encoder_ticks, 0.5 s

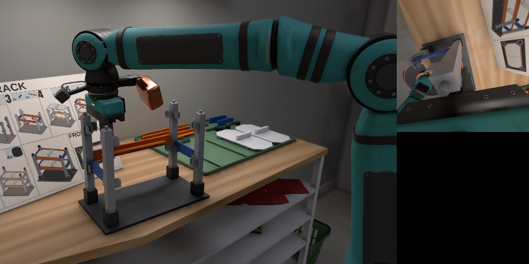R joints -4 4 91 -2 87 125, 689 29 141, -3 -4 -100, 86 -51 0, 3. Camera 220 653 446, 34 -88 -33, -93 -38 4
2008,2089,3088,2020,3032,3466,3

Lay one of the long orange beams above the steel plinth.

2008,2089,3106,2020,3014,3459,0
